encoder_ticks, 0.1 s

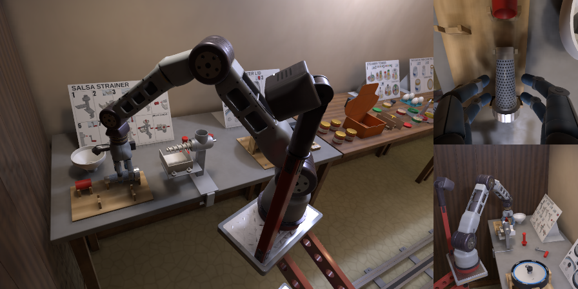R joints -37 39 94 0 47 52, 755 359 56, 0 0 -100, 97 -26 0, 54, tips 18 -35 146, 18 35 146, -18 34 146, -18 -35 147. Torso joints 429. Base. Camera 13 639 734, 57 -59 -57, -67 -74 10
1630,2491,3117,2049,2583,2636,54,18,-35,146,18,35,146,-18,34,146,-18,-35,147,429,0,0,2048

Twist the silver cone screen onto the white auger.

1630,2498,3120,2049,2572,2636,54,18,-35,147,18,35,147,-18,35,146,-18,-35,147,429,0,0,2048
